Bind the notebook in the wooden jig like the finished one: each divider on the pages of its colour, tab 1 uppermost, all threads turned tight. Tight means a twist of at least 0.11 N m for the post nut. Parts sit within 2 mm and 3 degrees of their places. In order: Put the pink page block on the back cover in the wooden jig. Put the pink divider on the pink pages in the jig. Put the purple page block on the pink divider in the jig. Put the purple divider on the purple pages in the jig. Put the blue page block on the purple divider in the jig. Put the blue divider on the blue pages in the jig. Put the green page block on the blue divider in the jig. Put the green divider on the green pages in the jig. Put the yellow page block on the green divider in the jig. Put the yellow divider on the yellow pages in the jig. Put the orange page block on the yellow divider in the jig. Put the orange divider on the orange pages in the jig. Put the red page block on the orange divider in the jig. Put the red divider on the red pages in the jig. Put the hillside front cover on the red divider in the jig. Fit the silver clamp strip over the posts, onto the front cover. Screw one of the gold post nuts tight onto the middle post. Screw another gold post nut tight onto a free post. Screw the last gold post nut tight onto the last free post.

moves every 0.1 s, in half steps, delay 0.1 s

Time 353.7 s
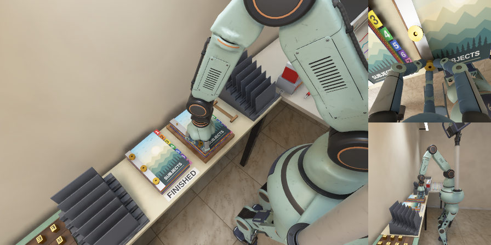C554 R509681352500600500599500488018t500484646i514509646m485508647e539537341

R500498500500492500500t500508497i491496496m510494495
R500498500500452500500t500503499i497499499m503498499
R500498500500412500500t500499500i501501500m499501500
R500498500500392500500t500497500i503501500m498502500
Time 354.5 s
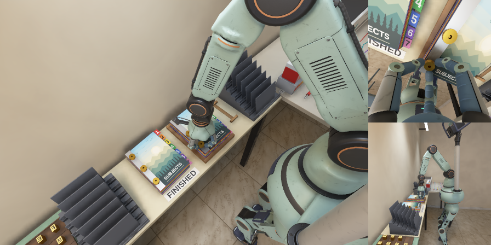C554 R509681352500600500566500575026t500479647i518511647m481510647e539537341

R500500500502388501500m500501499
R500500500500388500500
R500500500501388498500
R500500500501388498500
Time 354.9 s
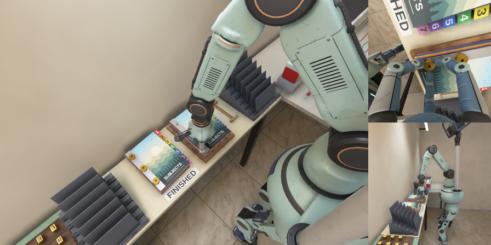C554 R509681352500600500488500599028t500479647i519511647m481511647e539537341

R500500500500388500500
R500500500500388500500
R500500500502390501500
R500500500502388501500
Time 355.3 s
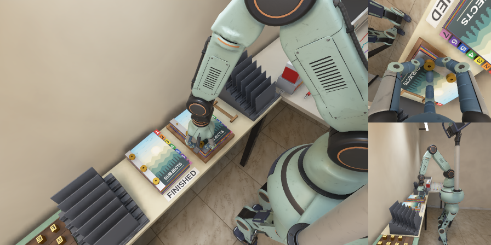C554 R509681352500600500418500557028t500478647i519511647m481511646e539537341

R500500500501388498500
R500500500501388498500
R500500500500388500500
R500500500500388500500
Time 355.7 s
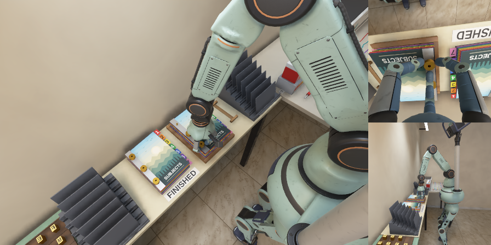C554 R509681352500600500401500487028t500478647i519511647m481511646e539537341

R500500500502388501500
R500500500502388501500
R500500500501388498500
R500500500501388498500
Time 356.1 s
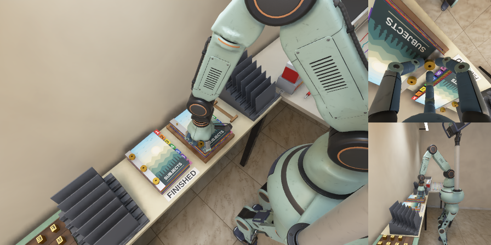C554 R509681352500600500444500417028t500478647i519511647m481511646e539537341

R500500500500388500500
R500500500502388501500
R500500500502390501500
R500500500500390500500
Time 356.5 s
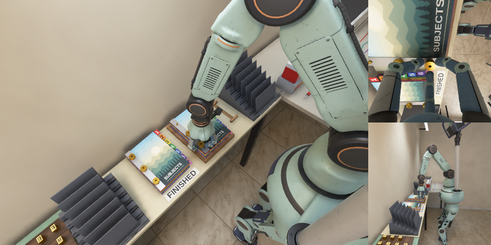C554 R509681352500600500535500406028t500478647i519511647m481511646e539537341

R500500500500396500500
R500500500500434500500
R500500500500476500500
hold
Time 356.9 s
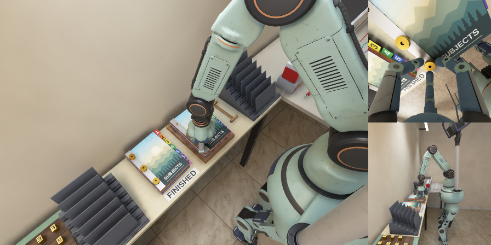C554 R509681352500600500587500450028t500478647i519511647m481511646e539537341

hold
hold
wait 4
Rt500505500i495497500m504497500
hold
